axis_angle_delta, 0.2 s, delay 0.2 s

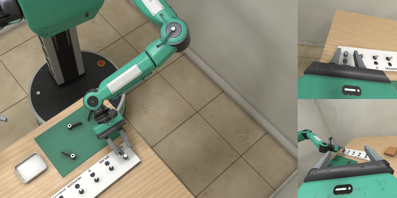R 482 -422 246, 68 73 -7, 72 -68 -12, 110. L 661 -70 72, 84 7 -54, 8 -100 -1, 42. Camera 1068 -293 1312, -38 30 -88, 53 84 6

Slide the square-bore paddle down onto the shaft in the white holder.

right position: 0.0 0.0 0.0; rotation: -0.76 -0.57 -0.31 0.1
left position: -3.9 -0.3 4.0; rotation: -0.23 -0.33 0.92 0.1
